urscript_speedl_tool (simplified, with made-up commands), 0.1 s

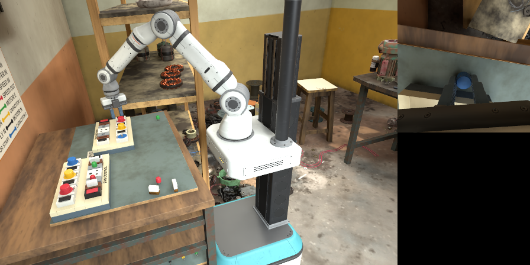R -436 536 1191, 1 100 0, 86 -1 51, 26. Base. Camera 566, -3 47 88, 100 7 0

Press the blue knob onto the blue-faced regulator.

speedl(in_tool([-0.006, 0.001, -0.041, 0.00, 0.00, 0.00]), a=5)
rq_move(216)
set_base([0.000, 0.000, 0.00])
